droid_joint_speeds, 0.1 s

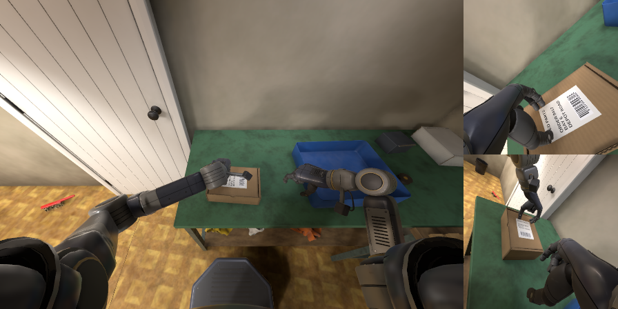R joints 96 33 -78 116 71 -85 -43, 387 -234 182, 12 13 -98, 63 76 17, 38, tips 15 10 124, 15 83 125, 6 44 75, -10 40 66, -21 39 59. L joints 29 46 -89 100 11 -79 64, 480 26 110, 5 -1 -100, -99 9 -5, 47, tips 15 -16 125, 24 -78 125, 6 -78 125, -10 -40 67, -22 -39 60. Torso joints 645. Base. Head 0 50. Camera 110 0 702, 64 0 -77, 0 -100 0

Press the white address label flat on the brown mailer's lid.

[-0.01, 0.00, 0.00, 0.00, -0.01, 0.00, 0.01, 0.60, 0.000, 0.000, 0.000, 0.000, 0.000, 0.000, 0.000, 0.000, 0.000, 0.000, 0.000, 0.000, 0.000, 0.000, 0.000, 0.11, -0.10, -0.11, -0.09, -0.10, 0.17, -0.01, 0.51, 0.000, 0.000, 0.000, 0.000, 0.000, 0.000, 0.000, 0.000, 0.000, 0.000, 0.000, 0.000, 0.000, 0.000, 0.000, 0.000, 0.000, 0.000, 0.00, 0.00, 0.00]
